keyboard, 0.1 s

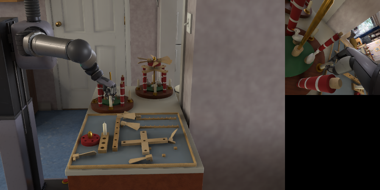R -160 517 1339, 4 100 0, 97 -4 -23, 3, tips 13 27 104, 13 49 105, 5 37 54, -8 36 48. Base. Camera 598, 0 35 94, 100 1 0

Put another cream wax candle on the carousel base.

> d1 f2 x3
